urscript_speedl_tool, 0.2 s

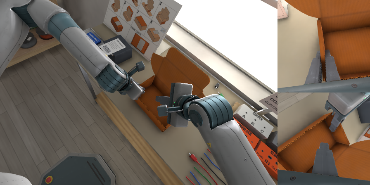R 130 493 233, -21 84 51, 6 -51 86, 0. L 63 566 320, 43 83 35, 64 -1 -77, 9. Base. Camera 601, 8 88 46, 100 -9 0

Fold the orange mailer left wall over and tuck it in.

speedl(in_tool([-0.031, 0.127, 0.058, 0.04, 0.18, -1.45]), a=5) # right
rq_move(255) # right
speedl(in_tool([0.042, -0.010, 0.028, -0.02, -0.04, -0.01]), a=5) # left
rq_move(245) # left
set_base([0.000, 0.000, 0.00])
